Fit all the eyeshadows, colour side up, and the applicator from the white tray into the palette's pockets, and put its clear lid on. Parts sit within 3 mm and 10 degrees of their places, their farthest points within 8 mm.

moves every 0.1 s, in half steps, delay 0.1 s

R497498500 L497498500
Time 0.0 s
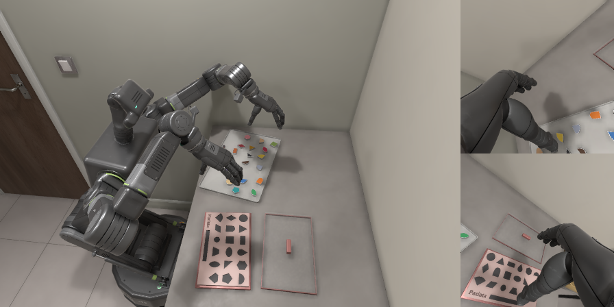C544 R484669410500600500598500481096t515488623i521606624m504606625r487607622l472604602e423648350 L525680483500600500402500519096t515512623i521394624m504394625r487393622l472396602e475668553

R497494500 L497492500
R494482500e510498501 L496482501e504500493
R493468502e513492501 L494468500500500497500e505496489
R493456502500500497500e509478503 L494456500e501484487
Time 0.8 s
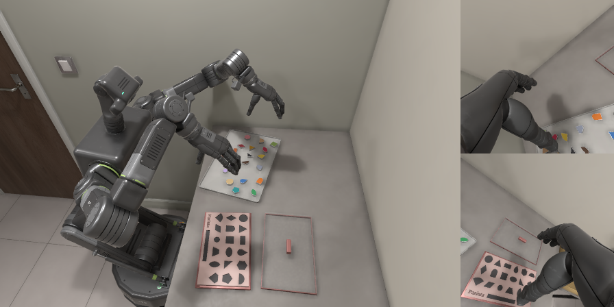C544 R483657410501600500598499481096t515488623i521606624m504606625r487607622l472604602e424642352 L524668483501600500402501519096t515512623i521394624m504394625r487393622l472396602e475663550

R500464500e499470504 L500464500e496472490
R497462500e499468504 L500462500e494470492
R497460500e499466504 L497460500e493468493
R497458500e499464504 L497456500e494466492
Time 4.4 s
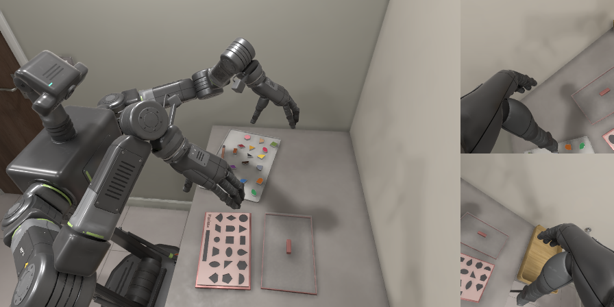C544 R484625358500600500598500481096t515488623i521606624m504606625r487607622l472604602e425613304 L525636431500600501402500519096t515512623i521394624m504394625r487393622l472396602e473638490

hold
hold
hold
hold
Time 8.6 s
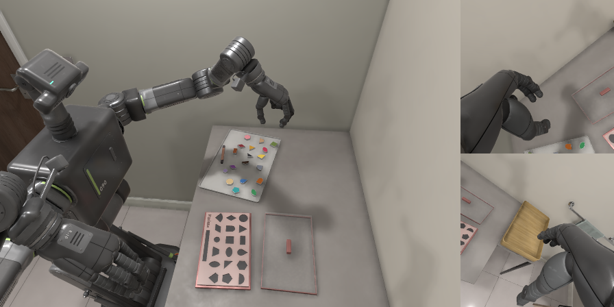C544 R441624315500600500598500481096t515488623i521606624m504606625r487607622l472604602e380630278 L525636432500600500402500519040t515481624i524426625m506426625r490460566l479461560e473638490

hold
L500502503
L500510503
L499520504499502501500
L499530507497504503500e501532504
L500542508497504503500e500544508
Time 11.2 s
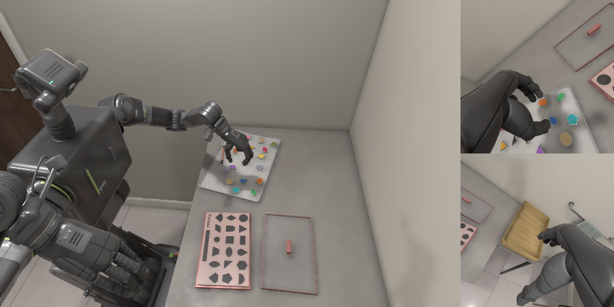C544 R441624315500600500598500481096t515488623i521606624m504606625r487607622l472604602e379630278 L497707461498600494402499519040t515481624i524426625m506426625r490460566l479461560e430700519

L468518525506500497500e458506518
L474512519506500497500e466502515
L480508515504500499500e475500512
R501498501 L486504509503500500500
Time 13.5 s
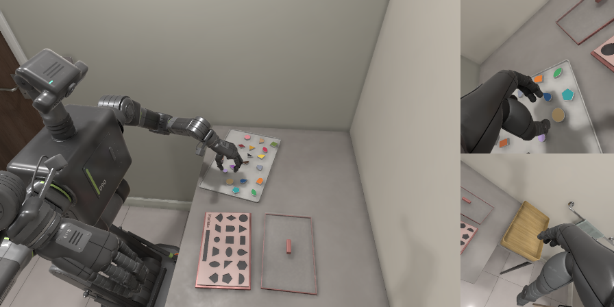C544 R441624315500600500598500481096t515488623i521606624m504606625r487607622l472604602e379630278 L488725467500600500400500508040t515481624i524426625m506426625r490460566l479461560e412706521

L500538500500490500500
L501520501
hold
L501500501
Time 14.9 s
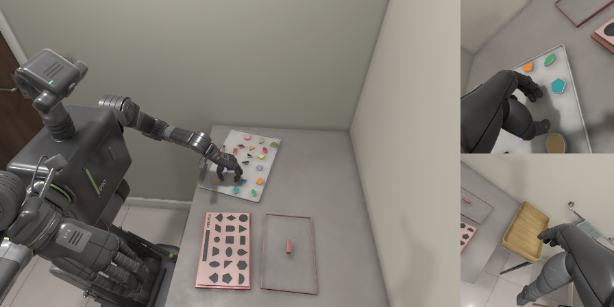C544 R441624315500600500598500481096t515488623i521606624m504606625r487607622l472604602e379630278 L488741468500600500400500503040t515481624i524426625m506426625r490460566l479461560e405711518

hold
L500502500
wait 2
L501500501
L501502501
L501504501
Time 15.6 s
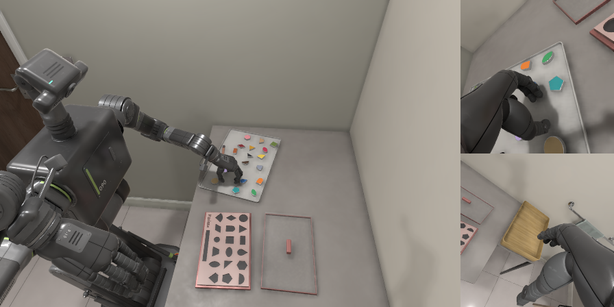C544 R441624315500600500598500481096t515488623i521606624m504606625r487607622l472604602e379630278 L488743467500600500400500503040t515481624i524426625m506426625r490460566l479461560e404711518

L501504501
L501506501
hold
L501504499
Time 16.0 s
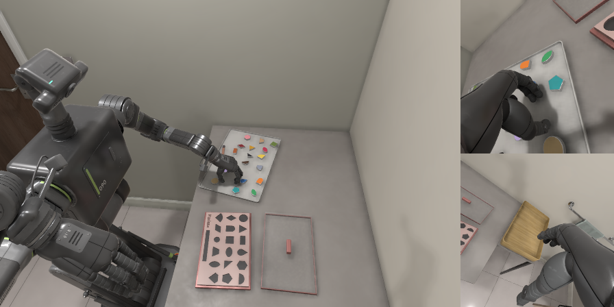C544 R441624315500600500598500481096t515488623i521606624m504606625r487607622l472604602e379630278 L488744468500600500400500503040t515481624i524426625m506426625r490460566l479461560e404711518

L501500501
L501500501
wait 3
Lt500499500
L501496499
L501488499
L497476500t500499500i500501500
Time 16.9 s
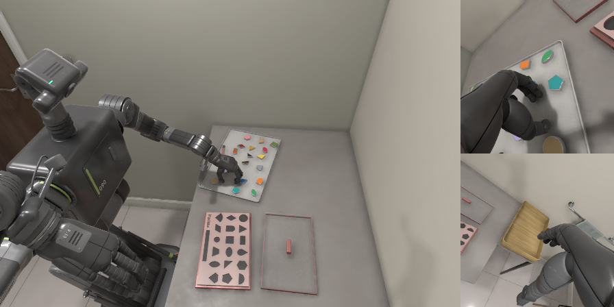C544 R441624315500600500598500481096t515488623i521606624m504606625r487607622l472604602e379630278 L488744468500600500400500503040t515481624i524426625m506426625r490460566l479461560e404711518

L486464503500504500500
L469462503500508500500
L448474505501510501500
L436490506501514501500
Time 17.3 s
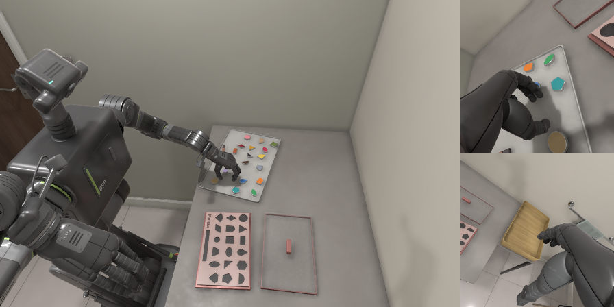C544 R441624315500600500598500481096t515488623i521606624m504606625r487607622l472604602e379630278 L485738468500600500400500505039t515480624i524427625m506426625r490460566l479461560e403709520

L441508504500514500500
L455518504500514500500
L475520503499512501500
L493514502499508501500
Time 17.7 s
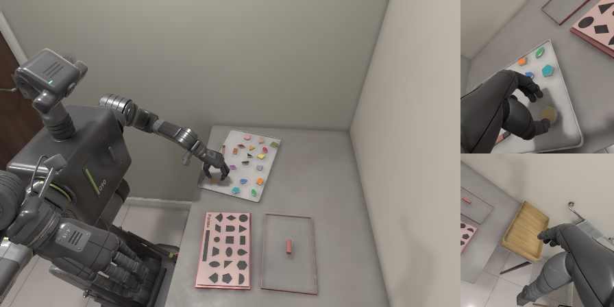C544 R441624316500600500598500481096t515488623i521606624m504606625r487607622l472604602e379630278 L473738468500600500401500515039t515480624i524427625m506426625r490460566l479461560e393705526

L501508501500504500500
hold
hold
hold
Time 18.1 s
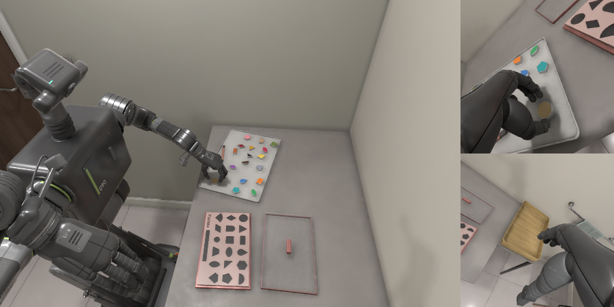C544 R441624316500600500598500481096t515488623i521606624m504606625r487607622l472604602e379630278 L472740469500600500402500519039t515480624i524427625m506426625r490460566l479461560e391703528

L500508500
L501514499
L501518499
L503514500t500497500i500503500m500503500
L501510501t500495500i500505500m500505500
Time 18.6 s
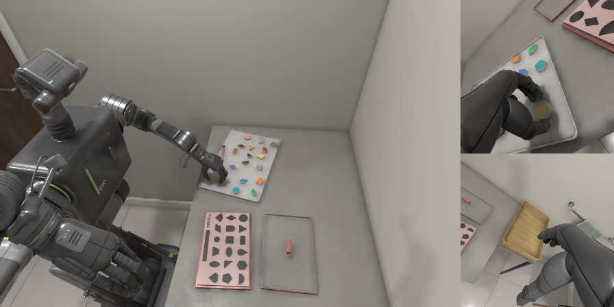C544 R441624316500600500598500481096t515488623i521606624m504606625r487607622l472604602e379630278 L472742468500600500402500519039t515480624i524427625m506426625r490460566l479461560e391704527

L501506501i500505500
Lt500496500i500505500m500505500
Lt500496500i500505500m500505500
Lt499500500i500501500m501500500
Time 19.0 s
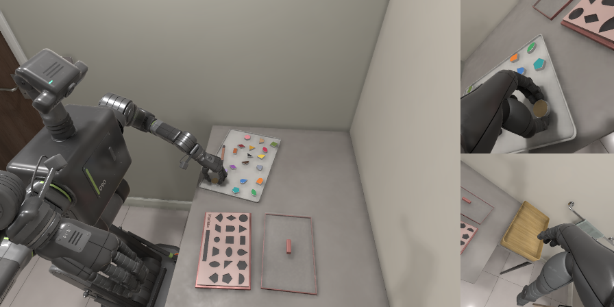C544 R441624316500600500598500481096t515488623i521606624m504606625r487607622l472604602e379630278 L472744469501600500402500519029t515476625i524432626m506431625r490460566l479461560e390704527

Lt500495499i500502499m500501499r500500499l500500499
Lt501491498i499503499m500503499r500500497l501500497
L503496500m500504499
L503486500t501491498i499505499m500505499r500500497
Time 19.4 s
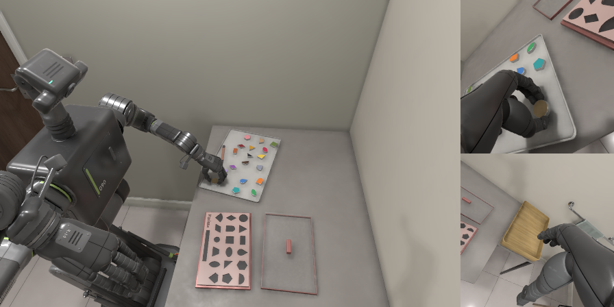C544 R441624316500600500598500481096t515488623i521606624m504606625r487607622l472604602e379630278 L472744469500600500402500519028t515475624i524432625m506432625r490460564l479461558e390704527

L504472496r500500497l501500497
L507458490500502500500
L521454473499504501500r500500497
L536460446499506501500r500500497l500500498
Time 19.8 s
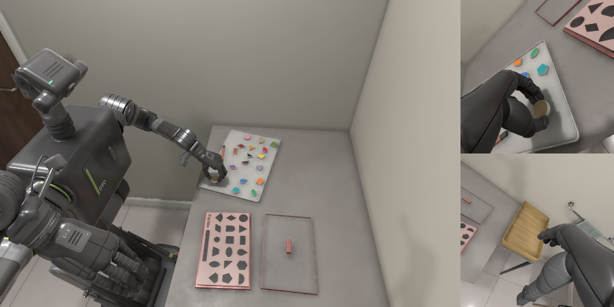C544 R441624316500600500598500481096t515488623i521606624m504606625r487607622l472604602e379630278 L472739468501600500402500519027t515474624i523433625m506432625r490460561l479461555e393704527

L549472423500506500500
L556484413500506500500
L556492410r499499498l500499498
L558496408500506500500
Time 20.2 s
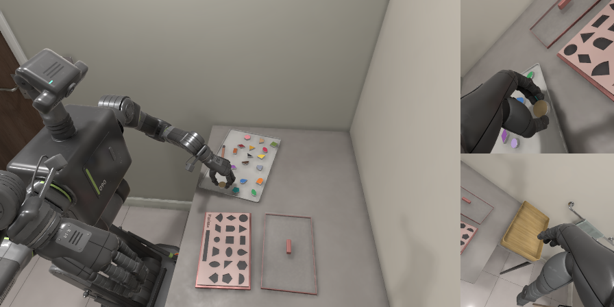C544 R441624315500600500598500481096t515488623i521606624m504606625r487607622l472604602e379630278 L482733452500600500403500523027t515474624i523433625m506432626r491460559l479461553e409711517

L556498410500506500500
L556500410500506500500
L553506413500506500500r500498499l500499499
L551510418499506499500
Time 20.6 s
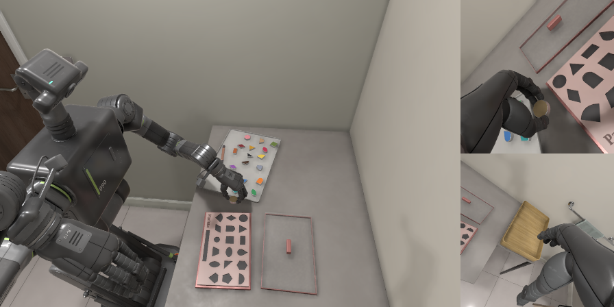C544 R441624315500600500598500481096t515488623i521606624m504606625r487607622l472604602e379630278 L494733433499600501404499527027t515474624i523433625m506432626r490460557l479460552e425716499

L540516436499504499500
L527524454499504499500
L516526474
L505520491
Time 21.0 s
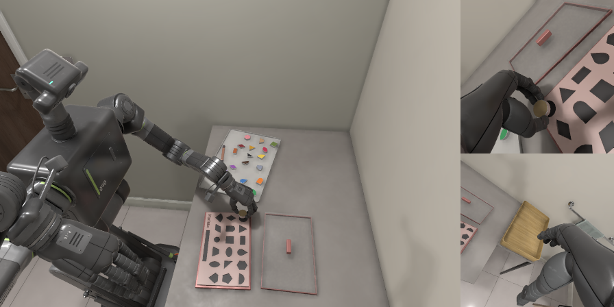C544 R441624315500600500598500481096t515488623i521606624m504606625r487607622l472604602e379630278 L501736421500600501405499530027t515474624i523433625m506432626r490458556l478459551e433717486

L501510501
hold
L500500503
hold
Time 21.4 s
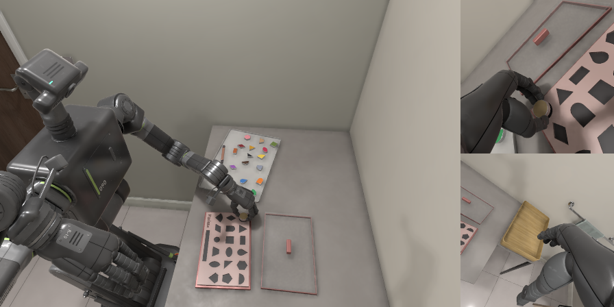C544 R441624315500600500598500481096t515488623i521606624m504606625r487607622l472604602e379630278 L502739420500600500405500530027t515474624i523433625m506432626r490458556l478459551e432717485

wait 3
L500498503
hold
hold
L497502503
L497504503
L499506504
L500506503t500494499i500504499m500504499r500499500
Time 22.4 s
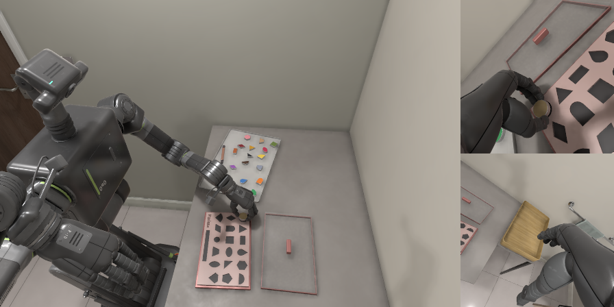C544 R441624315500600500598500481096t515488623i521606624m504606625r487607622l472604602e379630278 L501740420500600500405500530027t515474624i523433625m506432626r490458556l478459551e432718486

Lt500498500i500501500m500501500
Lt500501500i500499500m500499500r500501500
Lt500501500i500498500m500498500r500501500
Lt500502500i500498500m500498500
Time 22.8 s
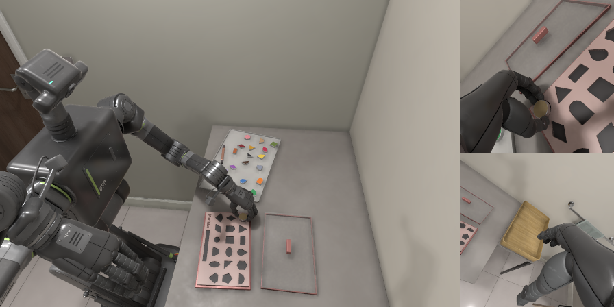C544 R441624315500600500598500481096t515488623i521606624m504606625r487607622l472604602e379630278 L501740420500600500405500530029t515476625i524432626m506431626r490458556l478459551e432718486

Lt500502500i500497500m500497500
Lm500498500
Lr500501502l500501501
Lr500502503l500501503
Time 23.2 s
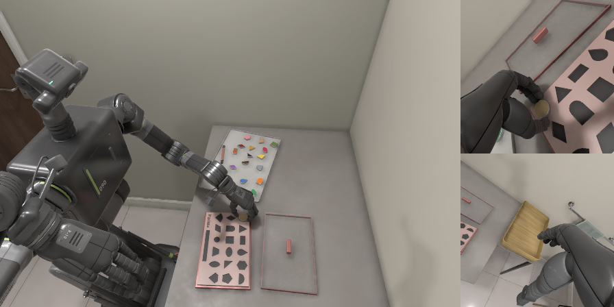C544 R441624315500600500598500481096t515488623i521606624m504606625r487607622l472604602e379630278 L501740420500600500405500530034t515478625i524429626m506428626r490458556l478459551e431718486

Lr500501506l501502506
hold
Lr500500503
Lr500500502l500500502
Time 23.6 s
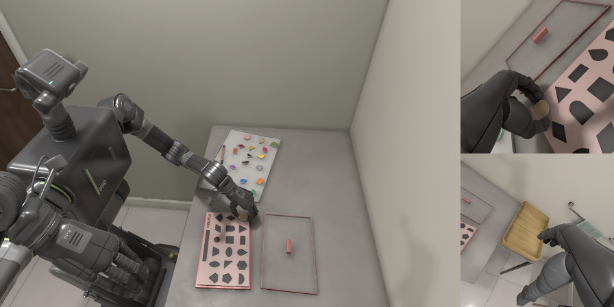C544 R441624315500600500598500481096t515488623i521606624m504606625r487607622l472604602e379630278 L501740420500600500405500530035t515478625i524428626m506428626r490460562l479461556e431718486

Lr500500502l500500502
L500494503500498500500t500502500i500498500m500498500r500500502
L500484503500494500500r500500502l500500502
L499470513500490500500r500500502
L496462530500488500500
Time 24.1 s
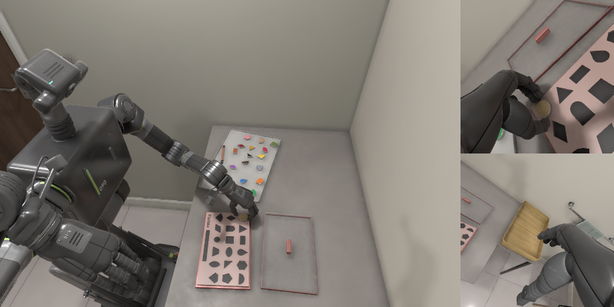C544 R441624315500600500598500481096t515488623i521606624m504606625r487607622l472604602e379630278 L501739420500600500404500529037t515479625i524427626m506427626r490460565l479461559e432718486

L491466553500486500500
L486478572500486500500
L483488587500484500500
L483494589500484500500
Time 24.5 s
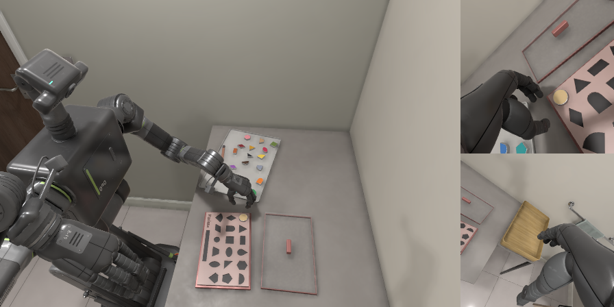C544 R441624315500600500598500481096t515488623i521606624m504606625r487607622l472604602e379630278 L500733429500600500402500520038t515480625i524426626m506426626r490460566l478461560e430717490

L482502588499484501500
L483510587500486500500e459488563
L486520575501486501500
L488530558501486501500
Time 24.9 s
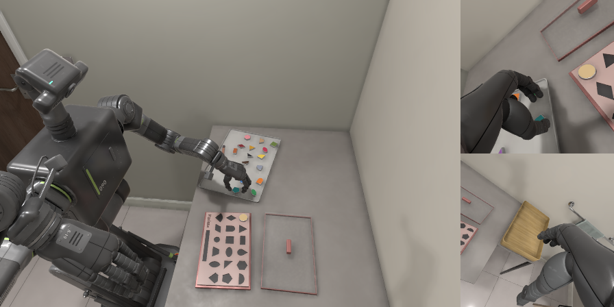C544 R441624315500600500598500481096t515488623i521606624m504606625r487607622l472604602e379630278 L496733447500600500400500509038t515480625i524426626m506426626r490460566l478461560e422716503

L492532537500486500500
L498528517500488500500
L501518504500492500500
hold
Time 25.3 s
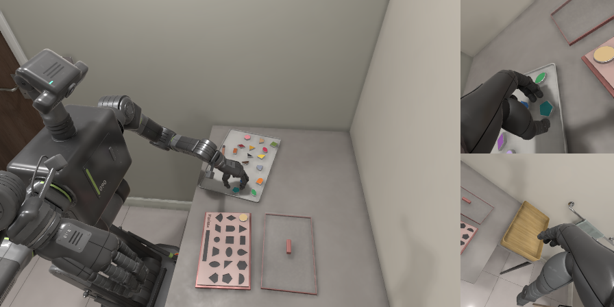C544 R441624315500600500598500481096t515488623i521606624m504606625r487607622l472604602e379630278 L494740456500600500400500498038t515480625i524426626m506426626r490460566l478461560e415716507

hold
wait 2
L503506500
L503514500500498500500
L501518499
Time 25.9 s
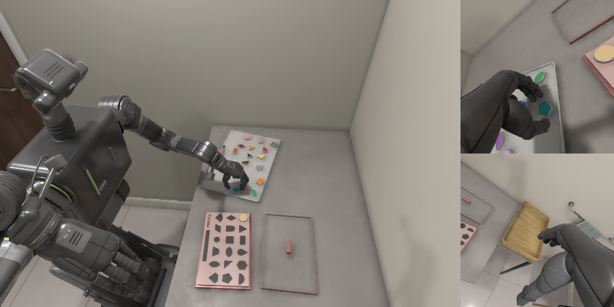C544 R441624315500600500598500481096t515488623i521606624m504606625r487607622l472604602e379630278 L494741456500600500400500498038t515480625i524426626m506426626r490460566l478461560e415716507

L500514500t500496500i500504500m500504500
L501510501t500494500i500506500m500506500
Li500506500m500506500
Lt500495500i500506500m500506500
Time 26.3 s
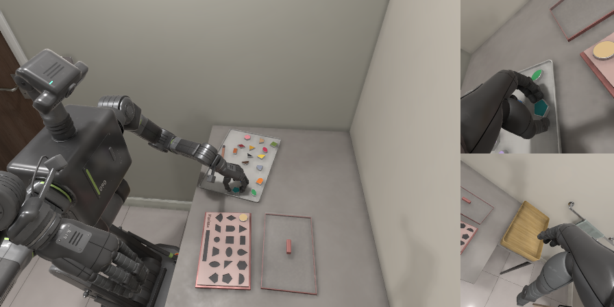C544 R441624315500600500598500481096t515488623i521606624m504606625r487607622l472604602e379630278 L494743455500600500400500497035t515478625i524428626m506428626r490460566l478461560e414717506

Lt500498499i500502499m500502499
Lt500494498i499503499m500503498r500500499l500500499
Lt501490498i499504499m500504498r500500497l501500497
Lt501490498
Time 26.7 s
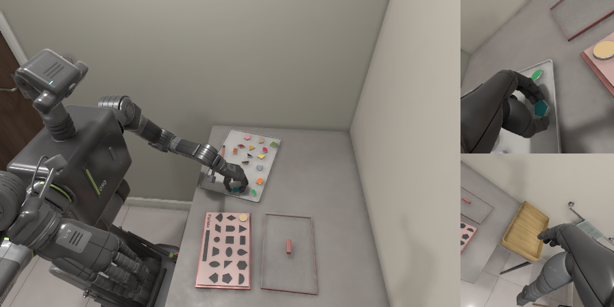C544 R441624315500600500598500481096t515488623i521606624m504606625r487607622l472604602e379630278 L494744455500600500400500497029t515476624i524432625m506432626r490460566l478461559e414717506

L501494501r500500497l501499497
L501486501r500500497l501499497
L501472499500502500500r500500497
L501458490500508500500r500500497l500500498
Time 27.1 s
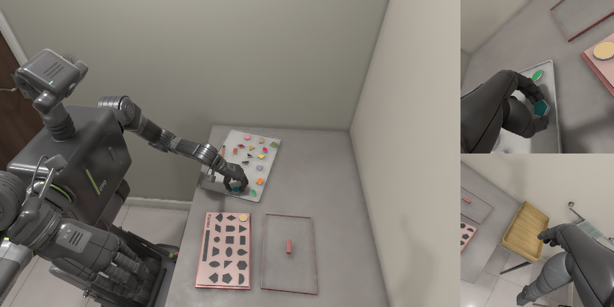C544 R441624315500600500598500481096t515488623i521606624m504606625r487607622l472604602e379630278 L494743455500600500400500497028t515475624i524432626m507432625r490460562l479460556e414717506

L498454468500514500500r500500497l500500498
L494460436500518500500
L493472410500520500500r500499498l500499498
L492482393500522500500
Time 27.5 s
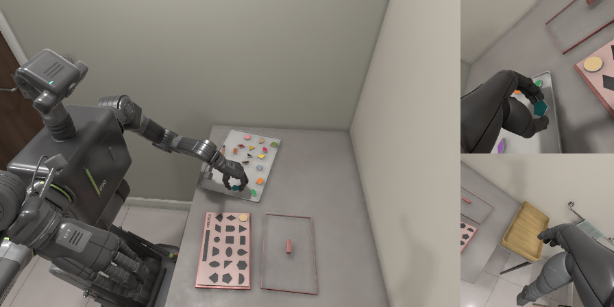C544 R441624316500600500598500481096t515488623i521606624m504606625r487607622l472604602e379630278 L494735451500600500400500503028t515475624i524432626m507432625r491460559l479460553e419717503

L491492388499522501500
L491496388499522501500r499499499l500499499
L491498388500522500500
L491498388500522500500
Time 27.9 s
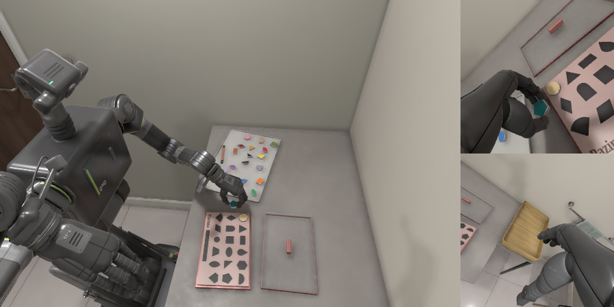C544 R441624315500600500598500481096t515488623i521606624m504606625r487607622l472604602e379630278 L492732426500600500402500520028t515475624i524432626m507432625r490459557l479459552e427719489

L489500390497522500500r500499499e530496432
L489500390497522500500e540486441
L491498388499522499500e557470452
L491498388500522500500e560464449
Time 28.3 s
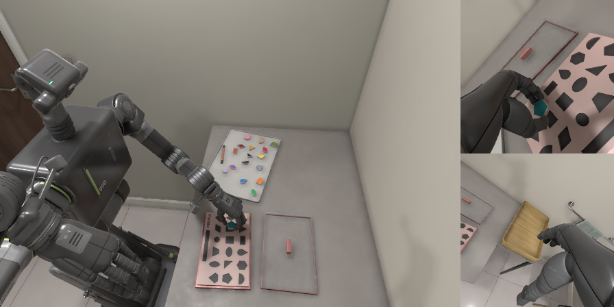C544 R441624315500600500598500481096t515488623i521606624m504606625r487607622l472604602e379630278 L490732403500600500407500535028t515475624i524432626m507432625r490458556l478458551e434718475

L491500391499522501500e541472437
L489500390497522500500e524480423
L491502394497522500500
L490508404499522499500
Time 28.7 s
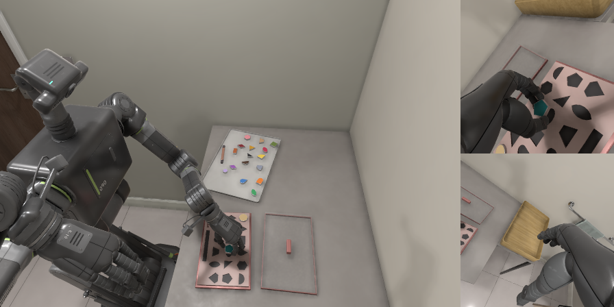C544 R441624315500600500598500481096t515488623i521606624m504606625r487607622l472604602e379630278 L488733380500600500413499550028t515475624i524432626m507432625r490458556l478458551e444712462

L493516424499520499500e509482450
L495524448499516499500e516480474
L498524473499510501500e517484491
L500518492
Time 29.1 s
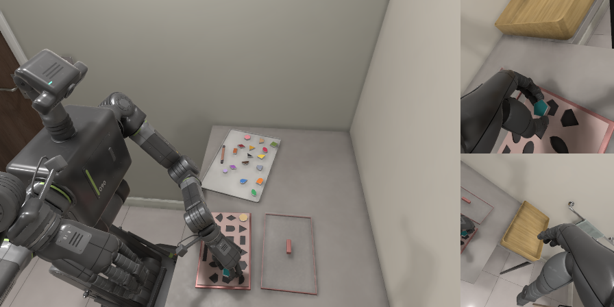C544 R441624315500600500598500481096t515488623i521606624m504606625r487607622l472604602e379629278 L487736363500600500421500561028t515475624i524432626m507432625r490458556l478458551e446708452

L500510500
L499504501499500499500
hold
hold
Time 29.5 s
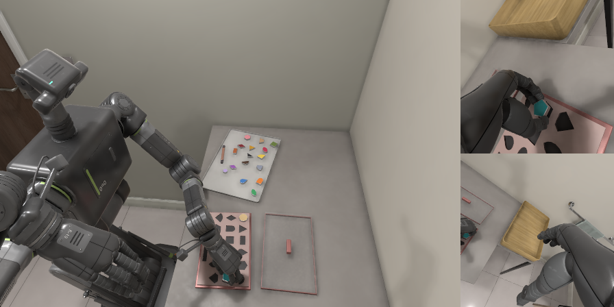C544 R441624315500600500598500481096t515488623i521606624m504606625r487607622l472604602e379629278 L487739361500600500422500563028t515475624i524432626m507432625r490458556l478458551e447708452

hold
L499502504500498500500
L499506504500496500500
L499508504
L499506501t500494499i500503499m500503499
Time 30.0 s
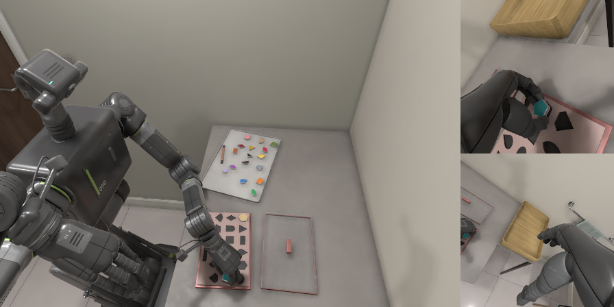C544 R441624315500600500598500481096t515488623i521606624m504606625r487607622l472604602e379630278 L486739362500600500422500562028t515475624i524432626m507432625r490458556l478458551e446708452

L499504501t500498500i500501500m500501500
Lt500501500i500499500m500499500
Lt500501500i500498500m500498500
Lt500502500i500498500m500498500
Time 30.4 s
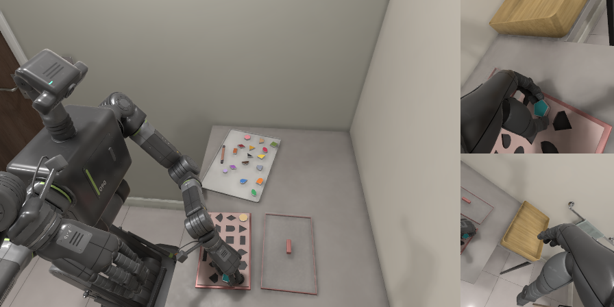C544 R441624315500600500598500481096t515488623i521606624m504606625r487607622l472604602e379630278 L486741362500600500421500561030t515476624i524431626m507431626r490458556l478458551e446709452

Lt500502500i500497500m500497500
Lt500503500
Li500497500m500497500
hold
Lt501502500
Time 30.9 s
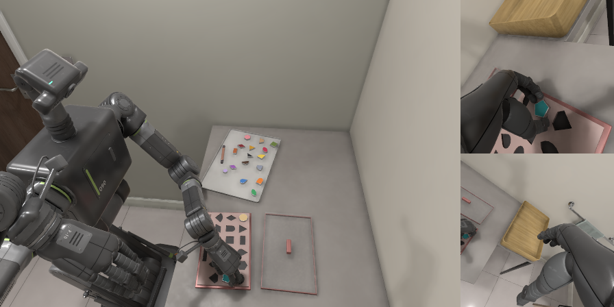C544 R441624315500600500598500481096t515488623i521606624m504606625r487607622l472604602e379630278 L486741362500600500421500561035t515478624i524428626m507428625r490458556l478458551e446709452

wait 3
L500488503500494500500t500497500i500503500m500503500r500502510l501503509e508492497
L503476506500490500500t499495500i500505500m500505500e516486498
L507464521500484500500m500505500e523482508
L512462542500480500500t500499500i500501500m500501500e519488521
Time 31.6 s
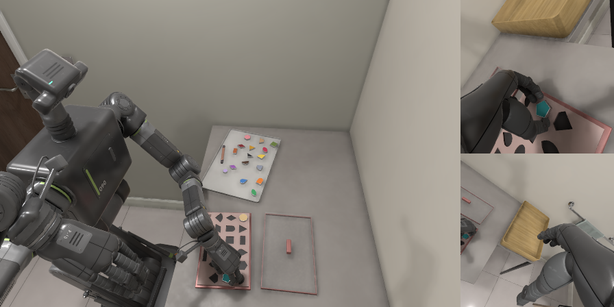C544 R441624315500600500598500481096t515488623i521606624m504606625r487607622l472604602e379630278 L486739362500600500419500559033t515478624i524430626m507429625r490460564l479461558e447707452

L520470569500476500500t500495499i500503499m500503499r500500499l500499499e511500541
L527478590500476500500t500499500i500501500m500501500r499500500l500499500e504506557
L530488601500476500500t500498500i500502500m500502500r500500499e500508566
L529494603500476500500t500495499i499503499m500503499r500500498l500500498
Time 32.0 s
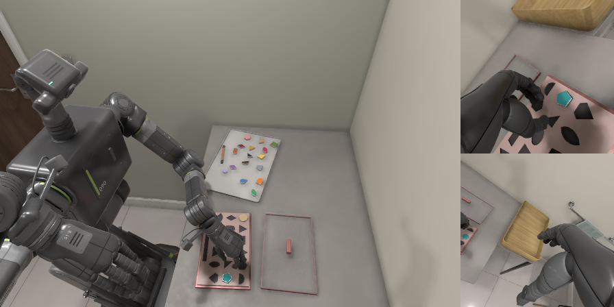C544 R441624315500600500598500481096t515488623i521606624m504606625r487607622l472604602e379630278 L490733374500600500411500545025t515473624i524433625m507433625r490460565l479461559e450707460

L530500601500476500500t500500501i500499500m499500500r500500501l500501500
L529500600501476501500t500501500i500499500m500499500r500500501e483512558
L529500600501478501500l500500501
L530498601500478500500t500501500
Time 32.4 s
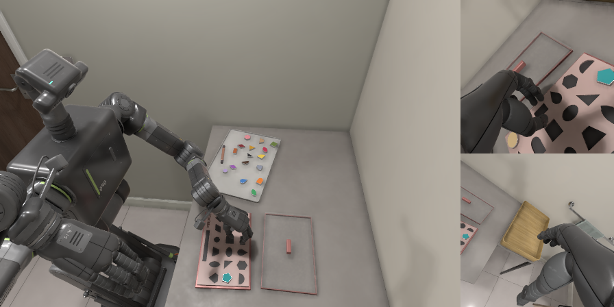C544 R441624315500600500598500481096t515488623i521606624m504606625r487607622l472604602e379630278 L496732395500600500404500530024t515472624i524433625m506434625r490460566l479461559e448709474

L530498601500476500500
L529500603500476500500
L530500601500476500500
L530500601500476500500
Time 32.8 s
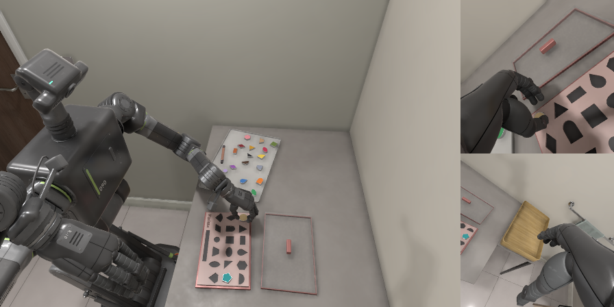C544 R441624315500600500598500481096t515488623i521606624m504606625r487607622l472604602e379630278 L502732415500600500401500514025t515474624i524433625m507433625r490460566l478461559e444709487

L529498600501476501500e488486555
L529502600503478500500e488484555
L529508597501478499500e484486551
L529516591500476500500
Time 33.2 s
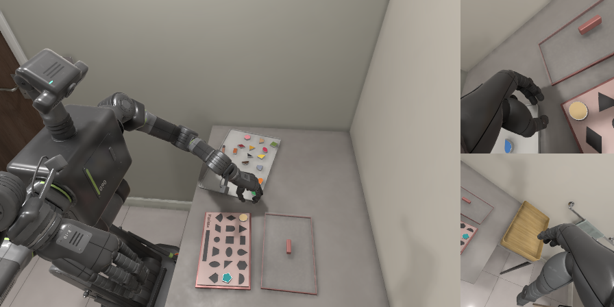C544 R441624315500600500598500481096t515488623i521606624m504606625r487607622l472604602e379630278 L508732436500600500400500497025t515474624i524433625m507433625r490460566l478461559e441707498

L521524573500476500500
L514530552500476500500
L508530527500480500500
L503522508500486500500
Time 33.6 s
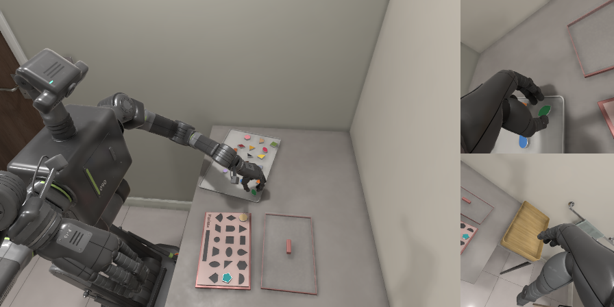C544 R441624315500600500598500481096t515488623i521606624m504606625r487607622l472604602e379630278 L512736450500600500402500482025t515474624i524433625m507433625r490460566l478461559e437706504

L501512501
hold
hold
hold
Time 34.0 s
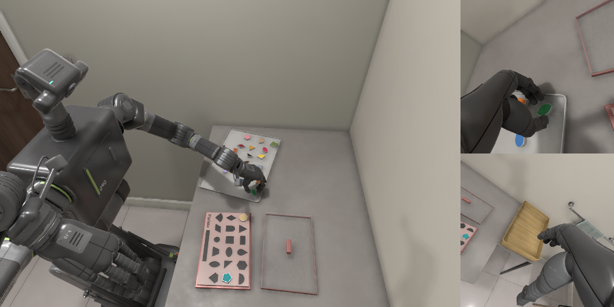C544 R441624315500600500598500481096t515488623i521606624m504606625r487607622l472604602e379630278 L513740452500600500403500474025t515474624i524433625m507433625r490460566l478461559e437708503

L499506501500502500500
L499514501500504500500
L500518503
L501514501500502500500t500497500i500502500m500502500
L501508501t500495500i500504500m500504500
